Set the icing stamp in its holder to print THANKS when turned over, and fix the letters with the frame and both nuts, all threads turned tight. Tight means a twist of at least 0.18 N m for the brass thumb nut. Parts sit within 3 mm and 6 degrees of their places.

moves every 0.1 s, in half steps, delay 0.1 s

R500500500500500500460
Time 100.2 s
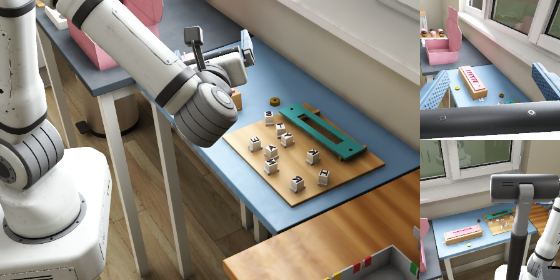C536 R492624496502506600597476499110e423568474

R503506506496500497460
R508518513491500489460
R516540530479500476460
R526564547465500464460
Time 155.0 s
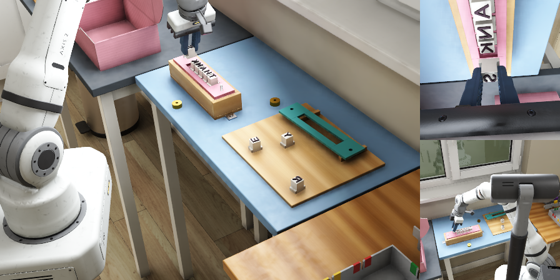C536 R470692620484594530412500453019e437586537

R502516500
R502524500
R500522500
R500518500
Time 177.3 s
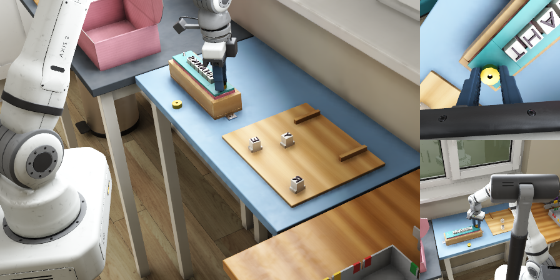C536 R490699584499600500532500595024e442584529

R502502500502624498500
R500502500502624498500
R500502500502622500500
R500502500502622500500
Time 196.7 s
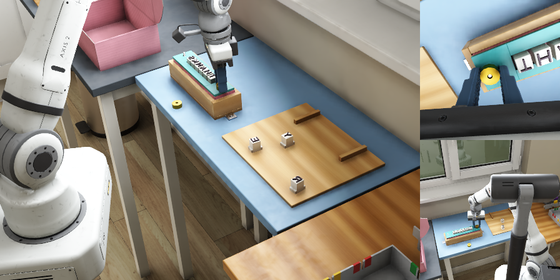C536 R490700584500600500503500600025e442584530

R500500500502628500500
R500500500502628500500
R500500500502628500500
R500500500502628498500
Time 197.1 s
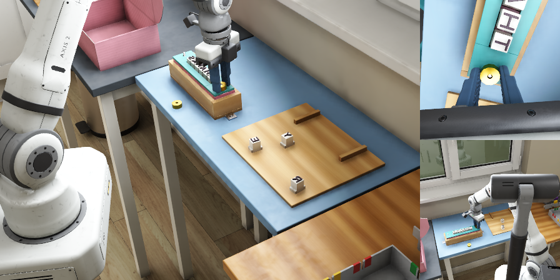C536 R490701584499600500579501561025e442584530

R500500502502628498500
R500500502502628498500
R500500502502628498500
R500500500502596498500
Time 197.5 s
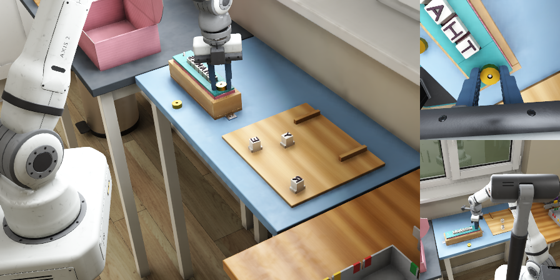C536 R490701584500600500599500488025e442584530

R500500500500550498500
hold
hold
R500500500500498500510
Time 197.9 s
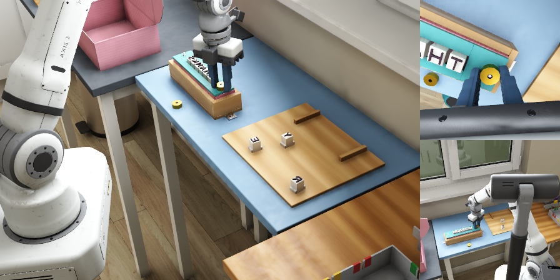C536 R490701584500600500585500447025e442584530

R500500500500498500506
hold
R500500500500500498500
hold
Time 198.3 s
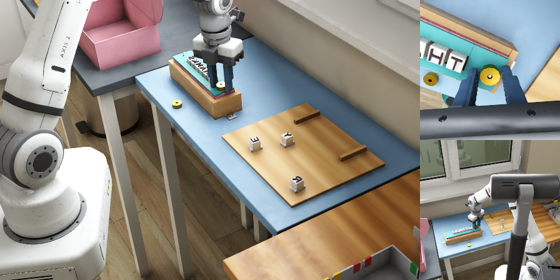C536 R490701584500600500585500447031e442584530

R500498500500470500500
R500498500500424500500
R500498500500390500500
R500500500498378500500
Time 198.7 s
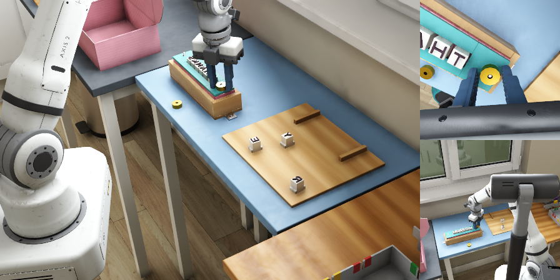C536 R490701584500600500595500468031e442584530

R500500500498376500500
R500500500498376500500
R500498500500378502500
R500498500500378502500
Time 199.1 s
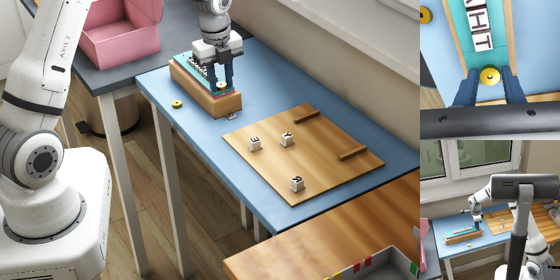C536 R490701584500600500587500550031e442584530

R500500500498376500500
R500500500498376500500
R500500500498376500500
R500500500500376500500
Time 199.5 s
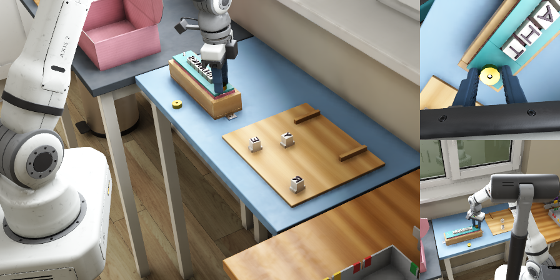C536 R490700584500600500519500598031e442584530

R498500498500376500500
R500498500498378500500
R502500500498378500500
R500500500498376500500
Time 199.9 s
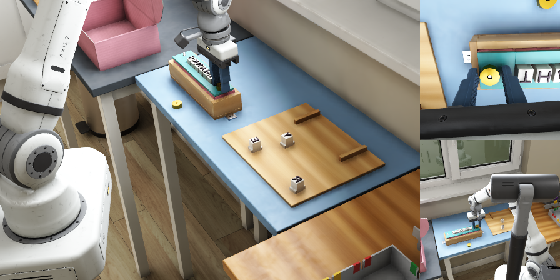C536 R490700584500600500439500579031e442584530

R498500500498376500500
R500498500500376500500
R500500500500376500500
R500498498498376500500
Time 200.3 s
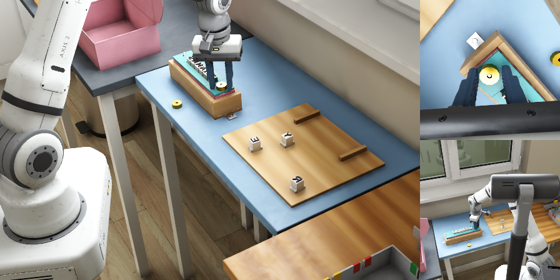C536 R490700584500600500400500505031e442584530

R500498500498376500500
R500500502498378500486
R500500500500408500500
R500500500500452500500
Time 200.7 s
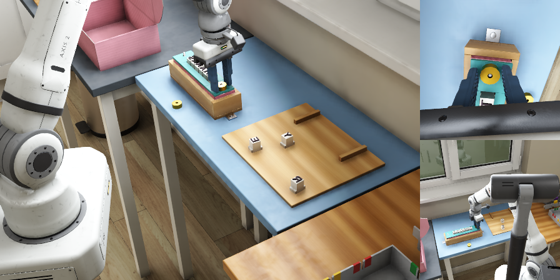C536 R490700584500600500431500428029e442584530

hold
hold
R500498500500530500500
R500500500500576500490
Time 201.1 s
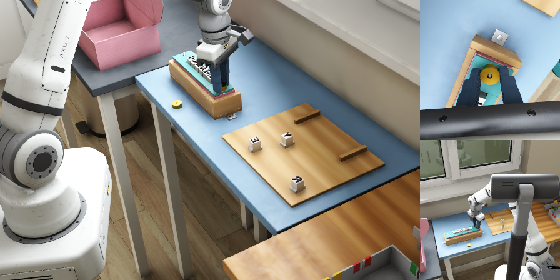C536 R490700584500600500447500415025e442584530

R500500500502612500500
R500500500502624500500
R500500500502624500500
R500500500500624500500
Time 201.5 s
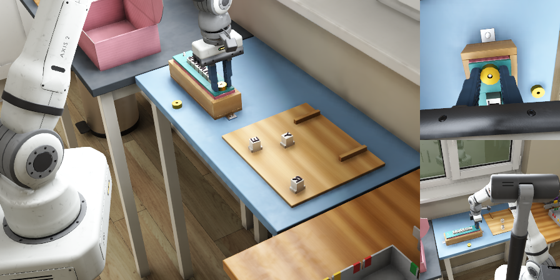C536 R490700584500600500406500465025e442584530

R500500500500624498500
R500500500502626498500
R500500500502626498500
R500500500502624500500
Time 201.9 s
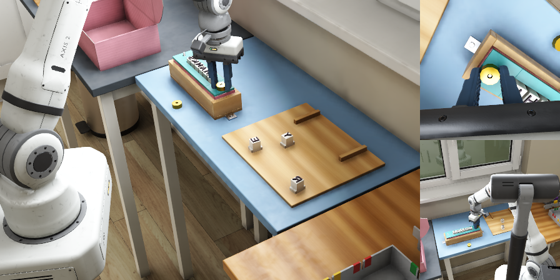C536 R490700584500600500412500548025e442584530

R500500500500624500500
R500500500502624500500
R500500500502620500500
R500500500502610500500
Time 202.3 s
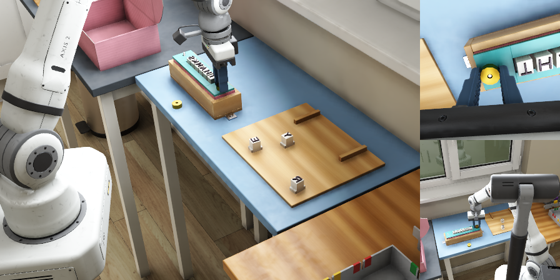C536 R490700584500600500479500598024e442584530

R500500500500594500500
R500500500500574500500
R500500500502560500500
R500500500502556500500
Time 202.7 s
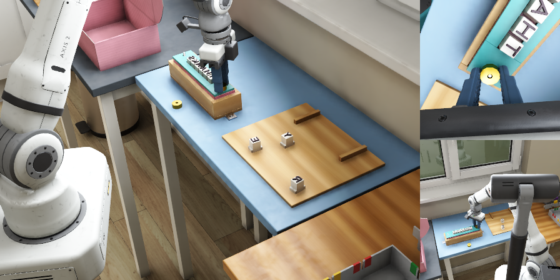C536 R490701584500600500544500590024e442584530

R500498500500556500500
R500498500500556500500
R500498500500556498500
R500498500500556498500
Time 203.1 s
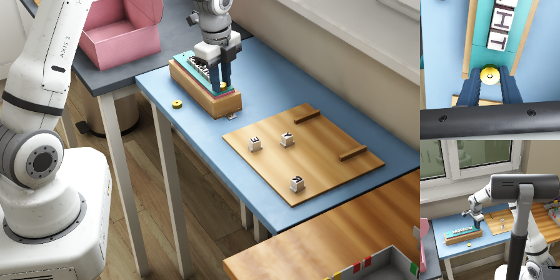C536 R490701584500600500574500567024e442584530

R500498502502556500500
R500500502502558500500
R500500502502558500500
R500500500500558500500
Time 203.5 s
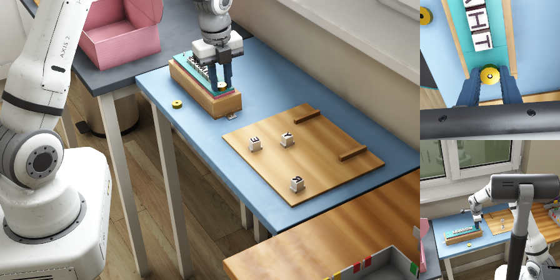C536 R490701584500600500594500534025e442584530

R500498500500544500500
R500498500500524500500
hold
hold
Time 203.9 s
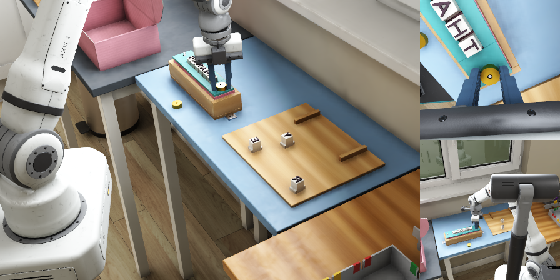C536 R490701584499600500600501506025e442584530

hold
hold
R500498500
hold
hold
R500498500500500498511
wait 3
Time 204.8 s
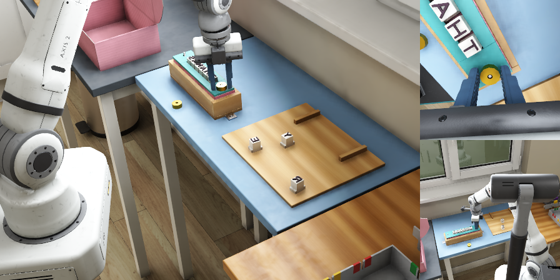C536 R490700584500600500600500506033e442584530

hold
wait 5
R498488500500498500500
R494478501500490498500
R480474504501464494500
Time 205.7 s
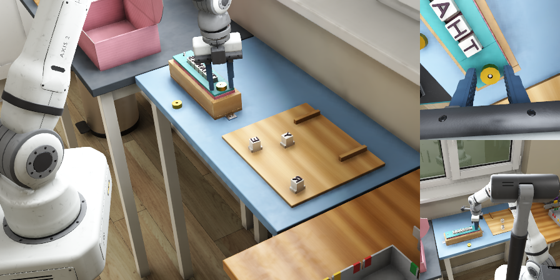C536 R490700584500600500600500506036e442584529

R463480509499438490500
R449486512496416486500
R443494515494406483500
R441498515494402481500
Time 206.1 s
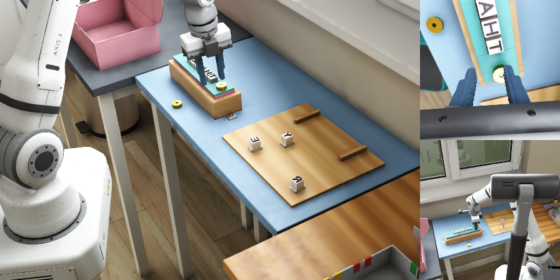C536 R483696586507600501590494542036e435580527

R441498515492402481500
R441498515488402481500
R443500515485402480500
R443508515485404480500
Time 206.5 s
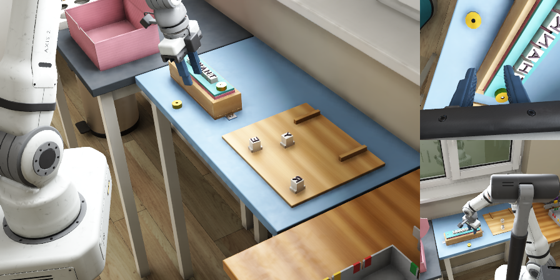C536 R472695588519598504542488590036e426576526

R445520515485410480500
R455544513486428484500
R467562510488448487500
R482560504493472493500
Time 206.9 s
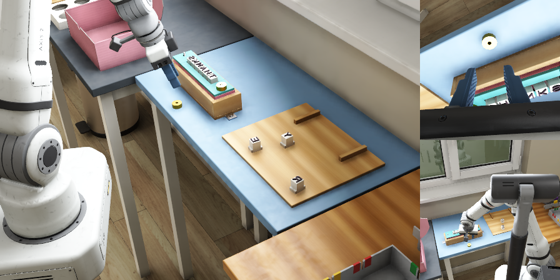C536 R461699591529595509480496598036e420576527

R492542501498488498500
R498520500
hold
hold
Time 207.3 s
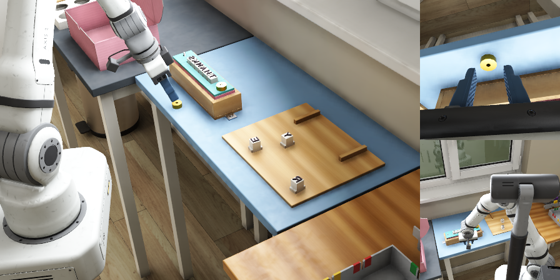C536 R459709592530595510467500594036e421579533

hold
hold
R504506500500496500500
R506514499500492500500
R510526499500490500500
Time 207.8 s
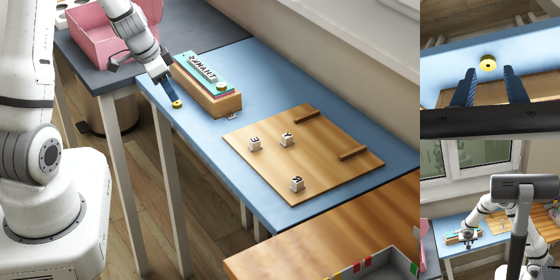C536 R459709592530595511467500594036e421579533

R512530501500492500500
R510528501
R506520503
R502510502
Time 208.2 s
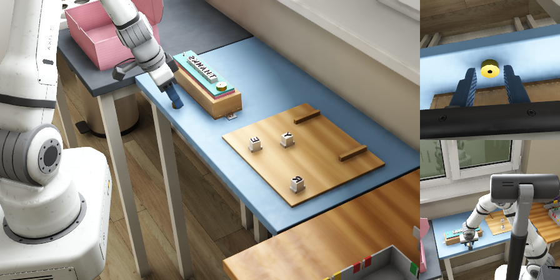C536 R461714592530595512462500592036e424581537

R502504500
hold
hold
hold
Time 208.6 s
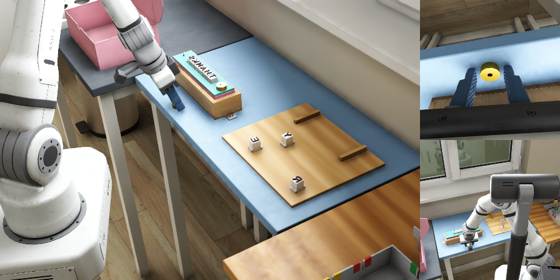C536 R461716592530595512462500592036e425582538

R500498500502500500484
hold
R500500500
hold
hold
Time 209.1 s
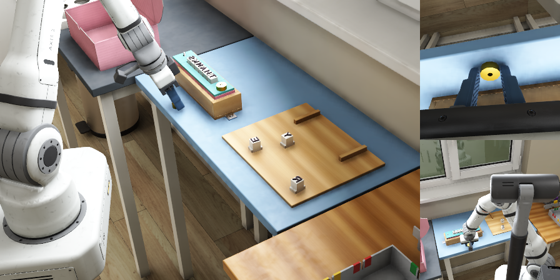C536 R461716592530595513462499592025e425582538

hold
R500500500498498500494
hold
R500500500500500500500
hold
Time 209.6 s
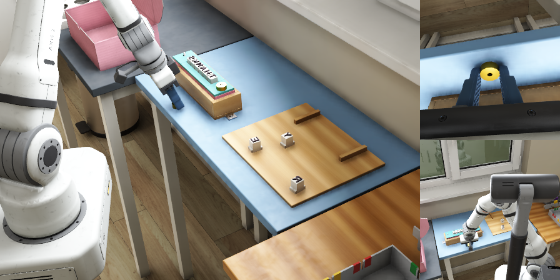C536 R461716592530595512461500592025e425582538

hold
R500486500
R501466506500496500500
R503440526500480500500
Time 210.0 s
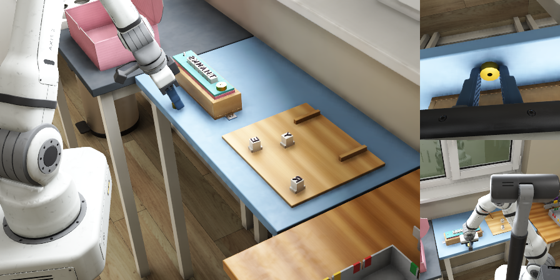C536 R461715592530595513461500592025e425582537

R506424548500460500500
R508428569500442500500
R510440581500432498500
R513454589498424498500
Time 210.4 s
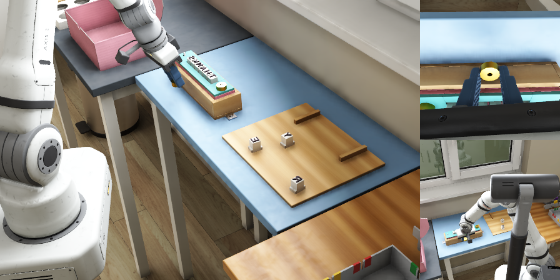C536 R462702600526595520441499580025e423578531

R511462591498422500500
R511470589500422500500
R509476588500424500500
R507482572500438500500
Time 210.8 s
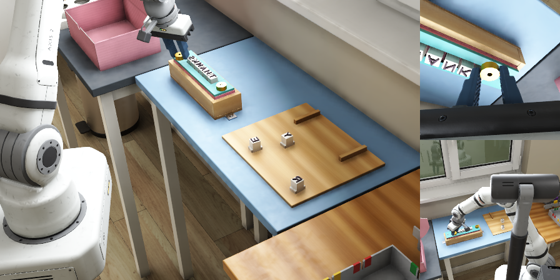C536 R464694618513595529408500540025e426581535

R504488550500456500500
R503494524502476498500
R501496508
hold
